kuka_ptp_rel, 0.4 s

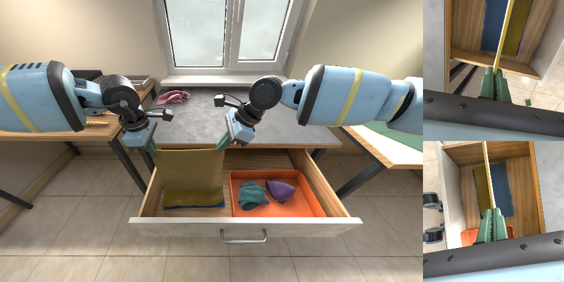R joints 139 29 -103 92 115 -58 142, 562 -30 286, 1 48 -88, 100 7 5, 2. L joints 145 40 -110 100 -79 74 -33, 560 190 264, 9 -6 -99, -100 1 -9, 3. Torso joints 258. Base. Head 0 43. Camera 241 0 610, 73 0 -68, 0 -100 0

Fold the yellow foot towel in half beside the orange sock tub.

R: PTP_REL {A1 -1.64, A2 -1.87, A3 -1.29, A4 -4.76, A5 1.11, A6 0.73, A7 -3.85}
R: GRIP(0.9)
L: PTP_REL {A1 -1.90, A2 -2.53, A3 -1.23, A4 -4.61, A5 -0.49, A6 -1.37, A7 -2.14}
L: GRIP(5.1)
